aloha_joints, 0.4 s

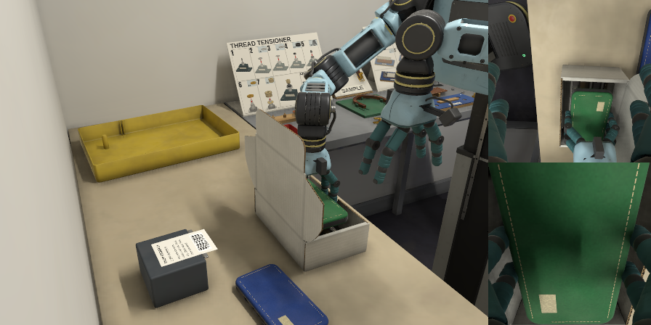R joints 50 22 -56 81 -129 97 56, 516 -121 86, 0 0 -100, -98 19 0, 92, tips 19 -54 132, 19 54 132, -19 54 132, -19 -54 132. L joints 92 28 -87 90 -88 94 53, 496 87 258, 0 0 -100, 99 -15 0, 112, tips 19 66 131, 19 -66 131, -19 -66 131, -19 66 131. Torso joints 805. Base. Camera 1096 487 607, -50 -74 -45, -82 57 -3
[1.611, 0.495, -1.513, 1.569, -1.535, 1.645, 0.922, 1.00, 0.019, 0.066, 0.131, 0.019, -0.066, 0.131, -0.019, -0.066, 0.131, -0.019, 0.066, 0.131, 0.870, 0.391, -0.978, 1.414, -2.256, 1.696, 0.976, 0.82, 0.019, -0.054, 0.132, 0.019, 0.054, 0.132, -0.019, 0.054, 0.132, -0.019, -0.054, 0.132, 0.805, 0.000, 0.000, 0.000]

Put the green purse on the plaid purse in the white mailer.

[1.611, 0.495, -1.513, 1.571, -1.535, 1.645, 0.923, 1.00, 0.019, 0.066, 0.131, 0.019, -0.066, 0.131, -0.019, -0.066, 0.131, -0.019, 0.066, 0.131, 0.830, 0.370, -1.016, 1.324, -2.292, 1.588, 0.942, 0.69, 0.019, -0.029, 0.133, 0.019, 0.016, 0.132, -0.019, 0.016, 0.131, -0.019, -0.017, 0.132, 0.806, 0.000, 0.000, 0.000]
